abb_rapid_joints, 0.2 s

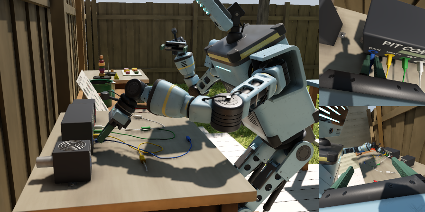R joints 40 45 50 127 -48 87 -23, 325 -340 1157, 35 93 -7, 93 -35 6, 110. L joints 99 41 -66 86 -131 70 43, 708 275 899, 62 0 -78, 0 -100 0, 12. Torso joints 373. Base. Camera 688 1341 1281, -17 -96 -25, -99 17 0
T_ROB_R: MoveAbsJ [39.7,44.8,49.7,126.6,-48.2,87.3,-23.5], vmax, fine, tool0;
T_ROB_R: g_MoveTo 110.0;
T_ROB_L: MoveAbsJ [99.4,40.9,-65.8,85.6,-131.3,69.9,42.6], vmax, fine, tool0;
T_ROB_L: g_MoveTo 11.8;
Set_torso [372.6];
Set_base [0.0,0.0,0.0];

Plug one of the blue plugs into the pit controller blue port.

T_ROB_R: MoveAbsJ [39.7,44.8,49.6,126.5,-48.2,87.2,-23.6], vmax, fine, tool0;
T_ROB_L: MoveAbsJ [99.7,39.9,-65.8,83.6,-131.2,69.3,41.7], vmax, fine, tool0;
T_ROB_L: g_MoveTo 0.0;
Set_base [-0.1,0.0,0.0];
